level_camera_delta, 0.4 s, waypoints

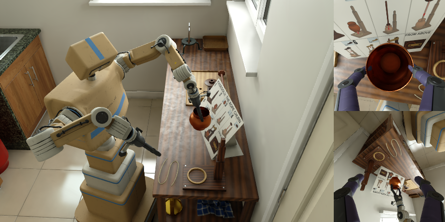R -106 888 800, 36 85 38, -73 0 68, 115, tips 0 -66 146, 0 65 147. L 162 1059 1196, 28 96 5, 10 2 -100, 82, tips 0 51 146, 0 -48 146. Base. Camera 1273, -2 65 76, 100 3 0

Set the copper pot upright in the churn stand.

R498502492501500500501t500500500i500501500 L498497493501500500485t500469496i500545489 B516409424
